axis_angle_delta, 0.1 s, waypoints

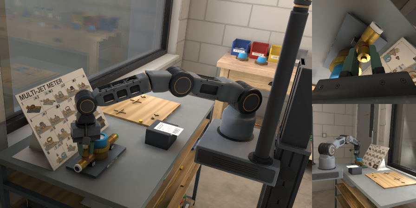R 531 428 88, 0 0 -100, 69 72 0, 25. Base. Camera -25 1240 694, 32 -87 -38, -92 -39 10

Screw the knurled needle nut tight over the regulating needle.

position: 0.0 0.1 0.1; rotation: 0.00 0.00 -1.00 26.0; gripper: 2.1
base: 0.0 0.0 0.0
